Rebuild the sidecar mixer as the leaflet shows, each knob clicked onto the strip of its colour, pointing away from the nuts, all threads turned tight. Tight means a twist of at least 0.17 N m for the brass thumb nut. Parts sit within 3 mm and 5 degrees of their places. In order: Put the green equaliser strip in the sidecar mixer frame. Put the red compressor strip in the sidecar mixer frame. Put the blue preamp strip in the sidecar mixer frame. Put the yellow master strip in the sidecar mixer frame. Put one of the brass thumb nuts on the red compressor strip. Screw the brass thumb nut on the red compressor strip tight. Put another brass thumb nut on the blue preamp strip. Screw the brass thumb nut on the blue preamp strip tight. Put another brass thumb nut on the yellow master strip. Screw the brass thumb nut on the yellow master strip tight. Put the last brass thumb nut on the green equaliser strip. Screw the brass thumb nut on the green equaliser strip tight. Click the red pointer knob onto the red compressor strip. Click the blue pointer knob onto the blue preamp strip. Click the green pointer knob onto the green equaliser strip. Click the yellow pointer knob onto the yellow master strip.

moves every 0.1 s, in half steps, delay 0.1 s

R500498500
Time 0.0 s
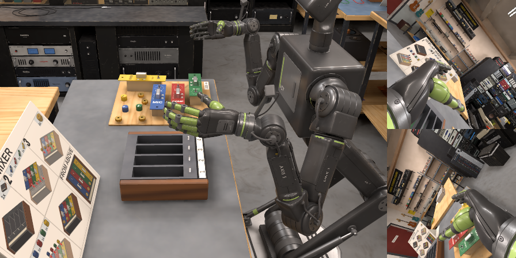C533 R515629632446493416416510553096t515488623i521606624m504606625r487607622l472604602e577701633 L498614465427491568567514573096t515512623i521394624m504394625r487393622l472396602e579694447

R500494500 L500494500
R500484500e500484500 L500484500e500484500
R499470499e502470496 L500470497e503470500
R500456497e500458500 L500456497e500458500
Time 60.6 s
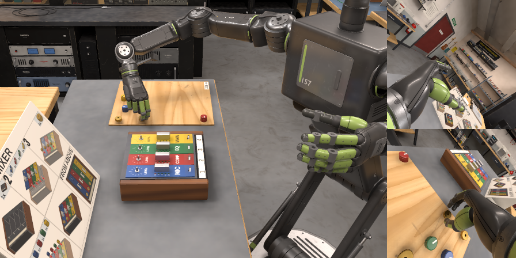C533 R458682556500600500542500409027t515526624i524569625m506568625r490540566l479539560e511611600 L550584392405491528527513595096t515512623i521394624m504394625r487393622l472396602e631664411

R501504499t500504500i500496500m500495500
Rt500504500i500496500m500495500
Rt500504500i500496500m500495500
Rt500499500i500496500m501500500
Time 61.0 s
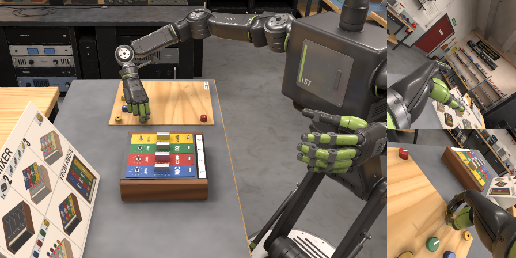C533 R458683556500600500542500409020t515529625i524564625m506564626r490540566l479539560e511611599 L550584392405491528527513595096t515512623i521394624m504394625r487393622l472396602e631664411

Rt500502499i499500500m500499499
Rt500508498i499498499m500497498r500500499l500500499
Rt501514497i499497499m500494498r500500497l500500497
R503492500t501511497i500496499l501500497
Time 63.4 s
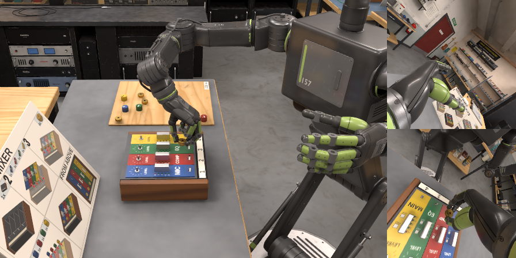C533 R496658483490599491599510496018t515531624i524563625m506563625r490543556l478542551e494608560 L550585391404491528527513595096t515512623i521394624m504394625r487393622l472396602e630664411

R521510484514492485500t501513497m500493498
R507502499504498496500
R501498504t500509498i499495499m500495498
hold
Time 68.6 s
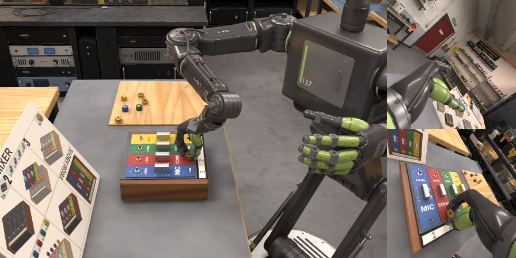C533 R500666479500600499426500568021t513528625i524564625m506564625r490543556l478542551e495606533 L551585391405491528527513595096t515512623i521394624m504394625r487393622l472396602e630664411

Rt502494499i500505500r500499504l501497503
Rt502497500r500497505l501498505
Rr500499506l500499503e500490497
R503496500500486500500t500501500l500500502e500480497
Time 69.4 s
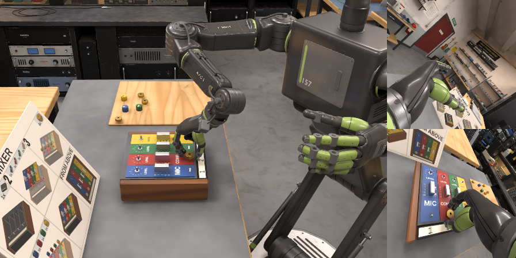C533 R501666479500600500405500530032t515523624i524570625m506571625r491540565l478539558e494600539 L551584391405491528527513595096t515512623i521394624m504394625r487393622l472396602e631664411

R503500506499398499500l500500502
R503498503499396499500
R501498501499396499500e506484602
R501498501497398500500
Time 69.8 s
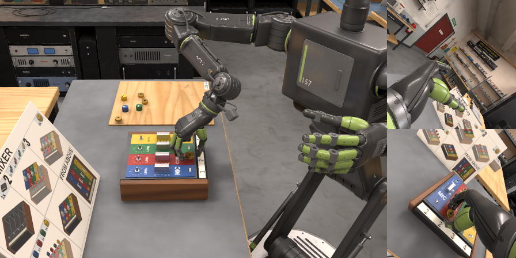C533 R501666479501600501407501463032t515523624i524570625m506571625r491540566l478539559e493597553 L551584391405491528527513595096t515512623i521394624m504394625r487393622l472396602e631664411

R501498501497398500500
R501498501499408499500e516486566
R501496501497420497500
R501496501497428497500e510474523
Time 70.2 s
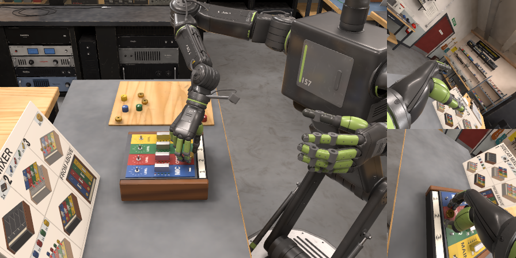C533 R501667480500600502462502407032t515523624i524570625m506571625r491540566l478539560e497592573 L550584392405491528527513595096t515512623i521394624m504394625r487393622l472396602e630664411

R500496500496436498500
R499496499497444500500
R499498499499448501500e497508500
R500498500499446501500e494540500
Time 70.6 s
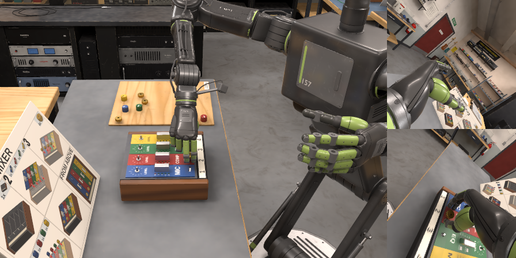C533 R501666479500600501501501400032t515523624i524570625m506571625r491540566l478539560e497589574 L551584391405491528527513595096t515512623i521394624m504394625r487393622l472396602e630664411

R500498503500438500500e493562498
R501498504500432500500e491568487
R503498503499426499500t500505500i500497500m500496500e492564470
R501498501499412499500
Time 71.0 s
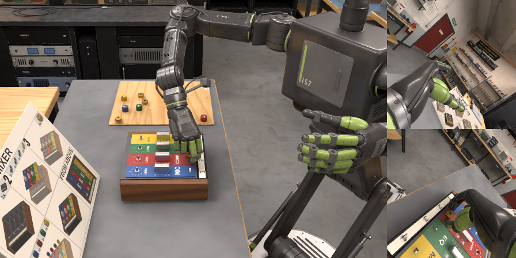C533 R500666480500600501547501411032t515523624i524570625m506571625r491540566l478539560e496600573 L550584392405491528527513595096t515512623i521394624m504394625r487393622l472396602e631664411

R500498500499402501500m500496500
R500498500499398501500t500504500i500497500m500496500
R501498501500400500500t500504500m500496500e492506408
R501500501500418500500t500499500i500497500m500496500
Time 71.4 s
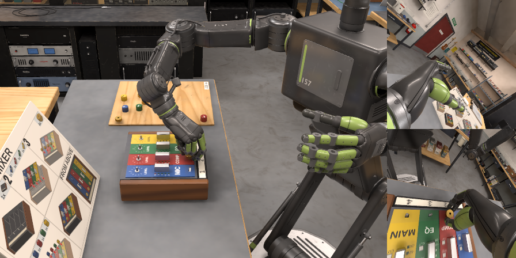C533 R500666480500600500594500465022t516528624i524566625m506565625r491540566l478539560e494608559 L550584391404491528527513595096t515512623i521394624m504394625r487393622l472396602e631664411

R501498499500450503500i500497501m500496501
R503498500501516501500i500497500m500498500e501496513
R501498501501578501500i500496500m500501500
R500498506501604501500i500494500e505490589
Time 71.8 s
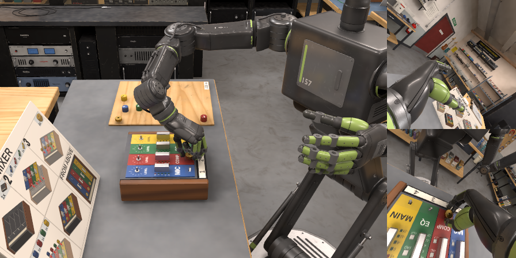C533 R501666479500600500595500468021t515526625i524562625m506562625r491540566l478539560e493608555 L551584391405491528527513595096t515512623i521394624m504394625r487393622l472396602e631664412

R501498504501606501500t500506499i500498500m500497499r500501499
R501498501500600500500t501511497i499497498m500493498r500500497l501500498
R500498500499596501500t501516496i498495497m500491497e514470563
R500498500499584501500t502514496r500500497l501501497
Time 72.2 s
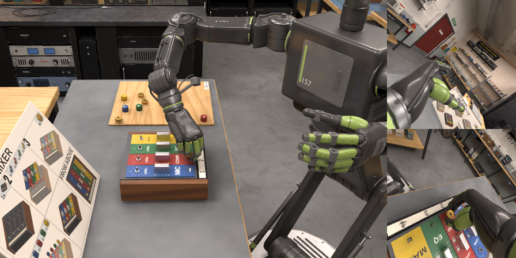C533 R501667480500600501554501416018t515528624i524560625m506562626r491540565l479539559e495606569 L551584392405491528527514595096t515512623i521394624m504394625r487393622l472396602e631664411

R501498499499570501500r500500497
R503498500500564500500t501511497l501500498e505474512
R501498501500564500500t500512497r500500497l500500498
R501498501500564500500t500513497l500500498e501488501
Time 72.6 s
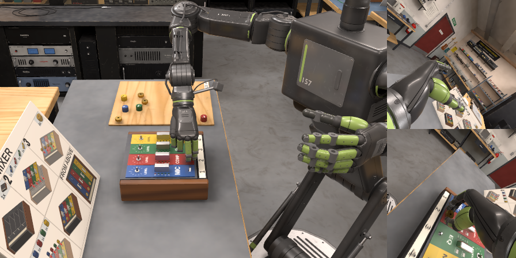C533 R500666479500600501504501400017t515529624i523560625m506562626r491540561l479540556e497599576 L550584391405491528527513595096t515512623i521394624m504394625r487393622l472396602e631664411

R501498501500564500500r499500497l500500498
R501498501500566500500r499501497l500501498
R501500501500578500500
R501500501500588500500m499490496l500501498
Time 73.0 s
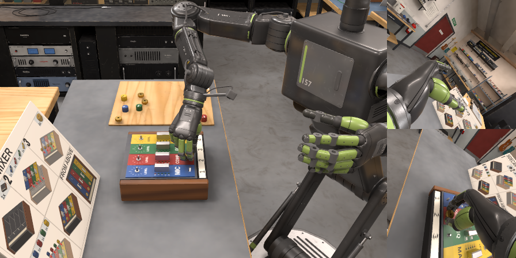C533 R501666479500600500455500410017t515529624i523560625m506563626r490540558l479541553e497599576 L551584391405491528527513595096t515512623i521394624m504394625r487393622l472396602e630664411

R500498503501596501500e481510423
R500498503503604500500r500501499l500501498
R501498501501606501500
R501498501501606501500e494516395
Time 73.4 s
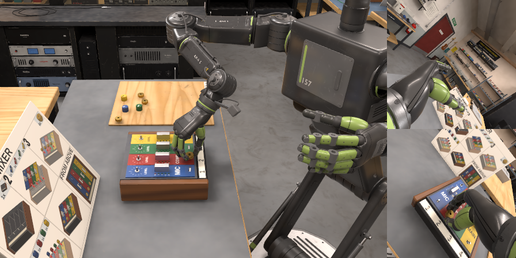C533 R500666479500600500407500464017t515529624i523561625m506562626r490541557l478542551e493602561 L551584391404491528527513595096t515512623i521394624m504394625r487393622l472396602e630664411

R503498503503606500500r500502499e501490394
R503498503503604500500t501511497i500496499m500492497r500501499e510458397 Le500498503
R503498503503584500500t500504499i500498500m500497499e511446423
R503498503501558499500t500499500i500501500m500501500r500499501e513454448
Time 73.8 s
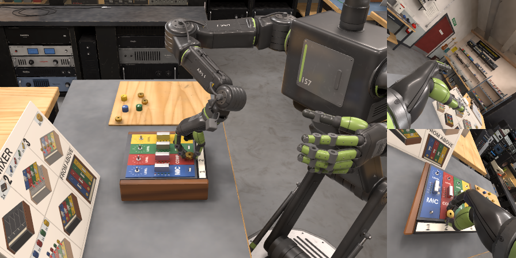C533 R500666479500600500408500539017t515529624i524561625m506562626r490543556l478542550e494600538 L550585391404491528527513595096t515512623i521394624m504394625r487393622l472396602e631664412

R503498503500532500500t500497500i499503500m500503500
Rt500495500i499504500m500504500
Rt500494500i500507500m500507499r500499502l501498502
Rt500497500i500507500r500499506l501498505
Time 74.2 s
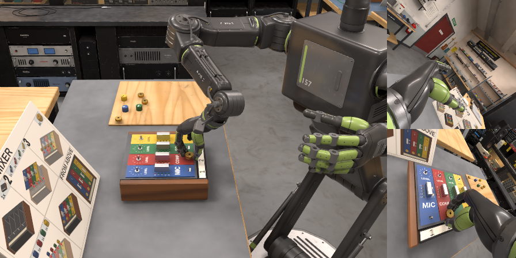C533 R501666479500600500418500557025t515525624i523565625m506567626r490542557l478542551e495595532 L551584391405491528527513595096t515512623i521394624m504394625r487393622l472396602e630664411

Ri500505500m500503500l500499504
R501498501500496500500i500501500l500499503
R501498501500482500500r500500502
R500498503500460500500r500500502l500500502
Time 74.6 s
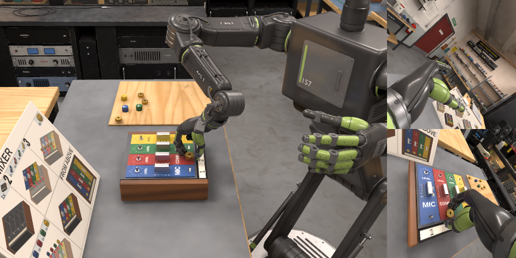C533 R501666479500600500416500555032t515523624i523571625m506571626r490541562l478540555e495595532 L551584391405491528527513595096t515512623i521394624m504394625r487393622l472396602e630664411

R498498504499428499500r500500502l500500502e493476546
R501498504499400499500r500500502
R503498503499390499500r500500502l500500502e494478592
R503500503499388499500
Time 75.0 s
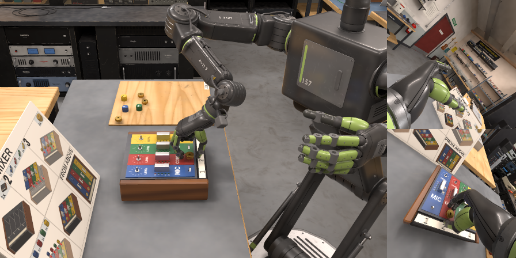C533 R501666479500600501400500498032t515523624i523570625m506571626r490541565l478539557e494591541 L551584391405491528527513595096t515512623i521394624m504394625r487393622l472396602e631664411

R503498503497388500500e506488614
R501498501497390500500l501500501
R503498500497400500500e516486577
R501498501497410497500
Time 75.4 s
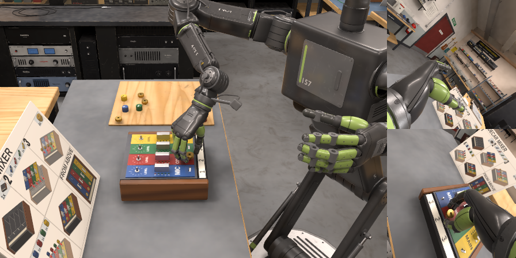C533 R501667479500600501434501425032t515523624i523570625m506571626r490541566l479539559e495588563 L551584392405491528527514595096t515512623i521394624m504394625r487393622l472396602e630664411

R501496501497424497500
R500496500497444500500
R501496499497458500500e507458483
R500498500499464499500
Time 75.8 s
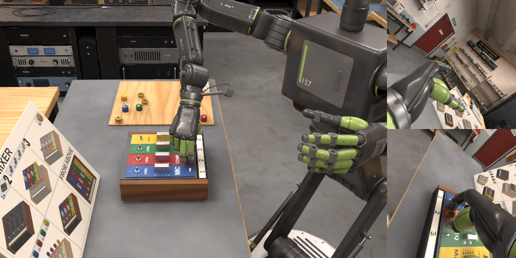C533 R501667479500600501484501401032t515523624i523570625m506571626r490541566l479539559e498580569 L550584391405491528527513595096t515512623i521394624m504394625r487393622l472396602e630664411

R499496501500464500500e504474480
R500498500499464501500e497518506
R500498500499458501500e489562524
R501500504500448500500e486588526
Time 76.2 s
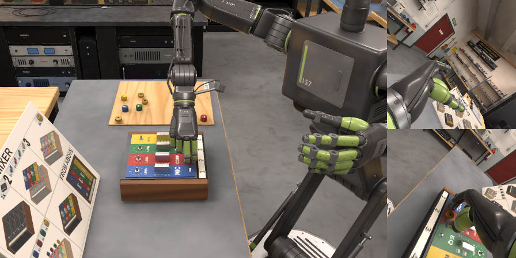C533 R500667479499600500508500400032t515523624i523570625m506571626r490541566l479539559e498578568 L551585391405491528527513595096t515512623i521394624m504394625r487393622l472396602e630664411

R501498504499442499500e488586514
R503498503499440499500t500502500i500498500m501497499e490578498
R501498501499426501500t500505500i500496500m501494499
R501498501499406501500i500496500
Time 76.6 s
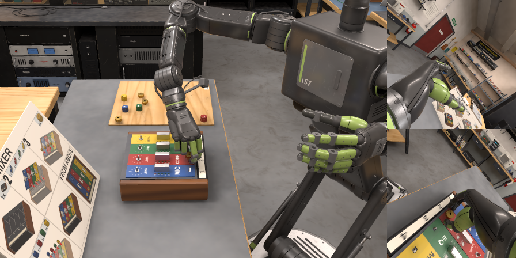C533 R500667480500600501550500413030t515524624i523569625m506569625r490541566l479539559e496596571 L550584392404491528527513595096t515512623i521394624m504394625r487393622l472396602e630664411

R500496500499394501500t500504500i500496500m500495500
R500498500500390500500t500504500i500496500m500496500e489514405
R501498501500402500500t500499500i500496500m500496500
R501498501500426500500i500495500m500501500
